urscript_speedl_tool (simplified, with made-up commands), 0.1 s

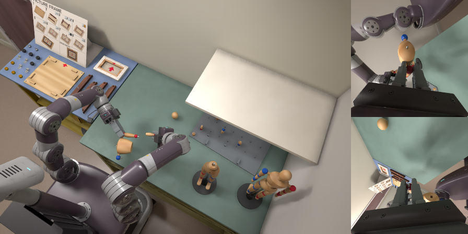R -85 1056 426, -49 73 47, -8 50 -86, 15. L -245 1072 437, 55 36 -76, 9 88 48, 20. Base. Camera 1284, 0 90 44, 100 0 0

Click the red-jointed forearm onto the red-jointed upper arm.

right: speedl(in_tool([-0.062, 0.021, -0.019, -0.47, -0.16, 0.44]), a=5)
right: rq_move(255)
left: speedl(in_tool([0.000, 0.000, 0.000, 0.00, 0.00, 0.00]), a=5)
left: rq_move(255)
set_base([0.000, 0.000, 0.00])
